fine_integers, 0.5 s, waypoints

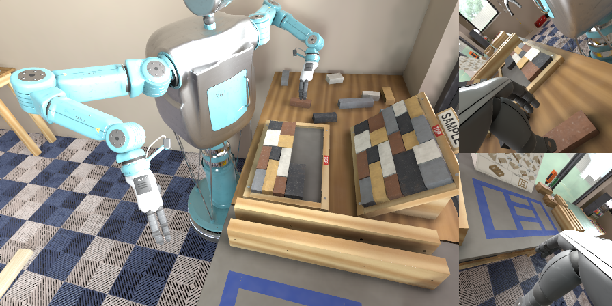R 380 -475 164, 0 0 -100, 91 -42 0, 96, tips 15 -12 123, 21 106 124, 4 106 125. L 225 388 68, 1 -1 -100, -43 90 -1, 58, tips 15 -10 125, 21 -83 125, 4 -83 126. Base. Camera 812 -577 715, -58 47 -67, 69 71 -10
37979,-47472,16426,26451,16852,-11,9600,1502,-1201,12308,2122,10563,12425,404,10632,12533,22462,38849,6792,-6912,30619,-184,5826,1479,-1022,12461,2086,-8349,12540,392,-8347,12561,0,0,0

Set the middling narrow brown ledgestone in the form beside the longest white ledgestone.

38113,-47490,16283,26448,16849,9,9600,1500,-1198,12309,2123,10560,12426,403,10630,12534,20467,39953,6592,-5829,30834,-45,5863,1493,-988,12462,2083,-8302,12555,389,-8428,12489,-45,-9,-2
